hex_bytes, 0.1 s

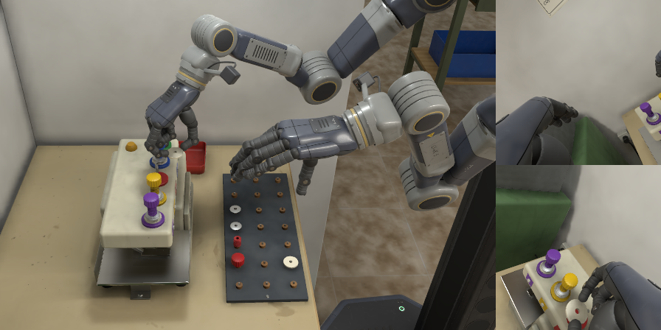R -117 642 846, 8 99 -12, -84 0 -54, 14, tips 17 26 107, 17 66 109, 7 45 63, -10 43 56, -22 42 51. L 54 523 641, -47 88 -7, 87 47 13, 96, tips 15 12 123, 21 -106 124, 4 -106 125, -13 -107 122, -28 -104 102. Base. Camera 1661, 2 62 79, 100 -4 0

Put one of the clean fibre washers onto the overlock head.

78785F844800800800FFF8008008008008008008008008008008008008008008008047FE800800800800000800800800800800800800800800800800800800800800800800800
